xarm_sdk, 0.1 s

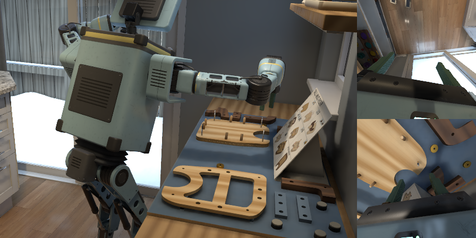R 490 -496 145, 0 1 -100, 97 -24 0, 64. L 413 327 256, 0 1 -100, 0 100 1, 110. Base. Camera -1140 -1057 638, 79 51 -33, 56 -83 5
right.set_servo_cartesian([489.6, -496.3, 145.3, -179.9, -0.5, 76.2])
right.set_gripper_position(497)
left.set_servo_cartesian([412.9, 327.1, 255.8, 179.6, 0.0, -179.9])
left.set_gripper_position(850)
base.move(0.0, 0.0, 0.0)

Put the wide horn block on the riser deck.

right.set_servo_cartesian([501.7, -512.2, 140.3, -179.8, -0.4, 76.1])
left.set_servo_cartesian([413.4, 327.0, 255.7, 179.6, 0.0, -179.9])
base.move(-0.1, 0.0, 0.0)
